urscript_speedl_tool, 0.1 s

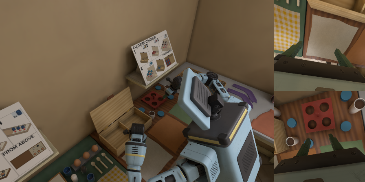R 254 987 1102, -31 91 28, 67 -1 75, 62. L 6 992 588, 0 100 0, 67 0 74, 110. Base. Camera 1141, 0 65 76, 100 0 0

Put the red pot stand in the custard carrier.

speedl(in_tool([0.009, 0.042, 0.032, -0.07, 0.10, -0.05]), a=5) # right
rq_move(111) # right
speedl(in_tool([0.000, 0.000, 0.000, 0.00, 0.00, 0.00]), a=5) # left
rq_move(0) # left
set_base([0.000, 0.000, 0.00])
